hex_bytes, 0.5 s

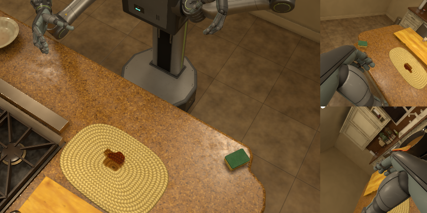R -391 1020 957, 79 9 -61, -60 -7 -79, 114, tips 18 -13 147, 25 124 148, 5 125 149, -15 125 145, -33 123 122. L 179 1001 1037, -70 67 -23, -53 -29 80, 90, tips 18 -2 148, 25 -110 150, 5 -111 149, -15 -111 145, -33 -110 128. Camera 1414, 1 85 53, 100 -2 0

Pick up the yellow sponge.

7FE804803800800800000800800800800800800800800800800800800800800800A6E2E19F87D56C38976AD8076EC7F780087D800801841800801801800800800800
